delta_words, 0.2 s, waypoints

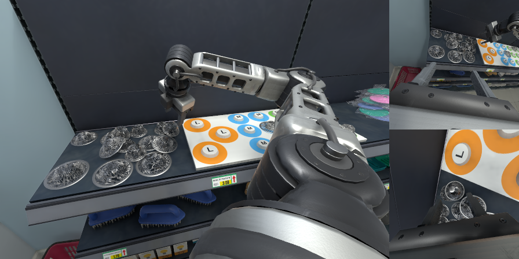R -70 258 488, -17 89 43, 65 43 -63, 58. L -280 126 93, 7 57 82, 99 -12 0, 83. Base. Head -58 33. Camera 1373, 0 54 84, 100 0 0

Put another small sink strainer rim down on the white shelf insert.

R left 6 down 33 away 18 open 4 L left 1 near 1 tipaway 0 B500500500 E501500
